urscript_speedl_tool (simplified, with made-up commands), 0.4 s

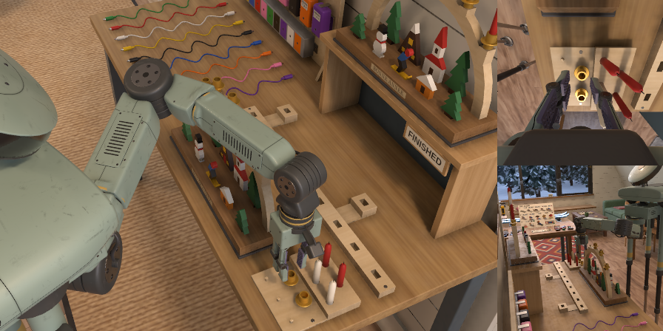R 91 927 689, -1 100 0, 91 0 43, 35. Base. Camera 1004, 0 69 72, 100 -1 0

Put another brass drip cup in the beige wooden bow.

speedl(in_tool([0.002, 0.003, 0.023, 0.00, 0.00, 0.00]), a=5)
rq_move(180)
set_base([0.000, 0.000, 0.000])
